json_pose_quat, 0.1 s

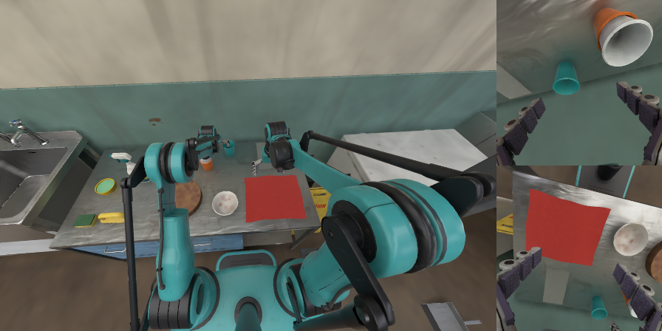R 463 -133 329, 0 0 -100, 0 100 0, 116. L 773 131 207, 49 -4 -87, 7 100 0, 116. Camera 48 -6 973, 58 -4 -81, -7 -100 0
{"right": {"position": [0.463, -0.133, 0.329], "rotation": [0.001, 0.000, -1.000, 0.001], "gripper": 0.116}, "left": {"position": [0.773, 0.131, 0.207], "rotation": [0.256, 0.034, 0.966, -0.011], "gripper": 0.116}}

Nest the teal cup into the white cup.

{"left": {"position": [0.827, 0.101, 0.179], "rotation": [0.294, 0.042, 0.955, -0.015]}}
